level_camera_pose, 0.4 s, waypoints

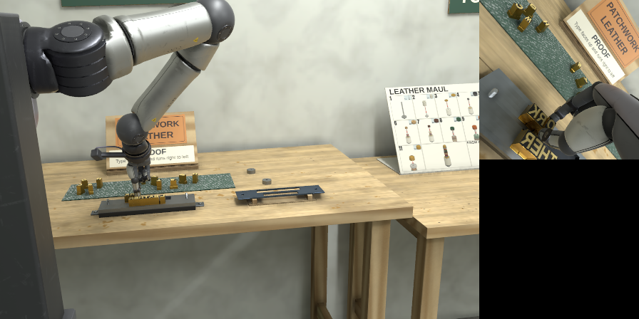R -263 396 1107, 0 100 -2, -11 2 99, 5, tips 14 26 105, 14 50 106, 6 38 53, -8 36 47. Base. Camera 435, -1 28 96, 100 3 0
R434599527500600498489502599005t500500500i500500500m500500500r500500500 B500500500

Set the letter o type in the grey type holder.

R433600526500600502489498599000t500512496i501488496r500499501
